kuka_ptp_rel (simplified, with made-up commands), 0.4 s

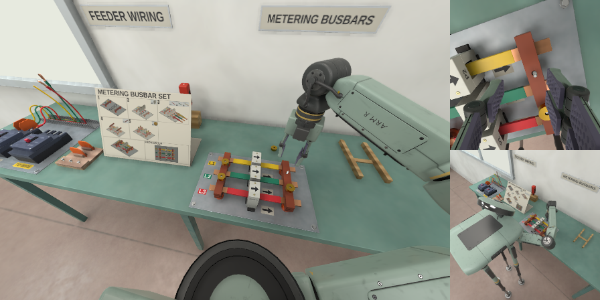R joints 78 106 -69 114 -67 102 58, 614 -124 138, -1 0 -100, -30 -95 0, 46. Torso joints 620. Base. Head 12 45. Camera 236 17 502, 69 15 -71, 21 -98 0

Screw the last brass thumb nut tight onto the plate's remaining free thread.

PTP_REL {A1 -15.61, A2 -1.99, A3 -6.53, A4 -18.38, A5 -7.53, A6 -0.34, A7 -45.94}
